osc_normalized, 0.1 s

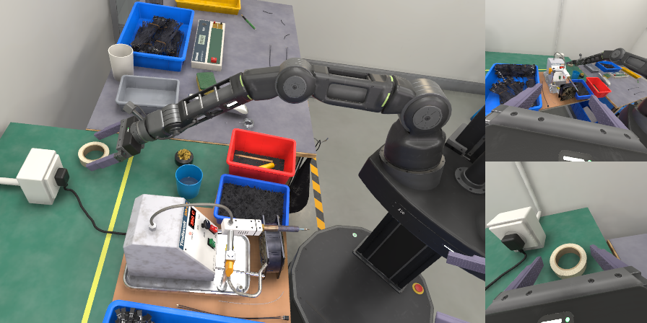R 618 -796 788, 65 -54 -53, -64 -77 0, 110. L 430 55 1083, 24 -89 -39, -96 -27 2, 110. Camera 897 -75 1618, -53 -39 -75, -71 69 15

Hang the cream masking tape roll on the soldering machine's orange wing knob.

[0.001, -0.020, -0.029, -0.007, 0.000, 0.001, -0.27, 0.000, 0.000, 0.000, 0.000, 0.000, 0.000, -1.00]
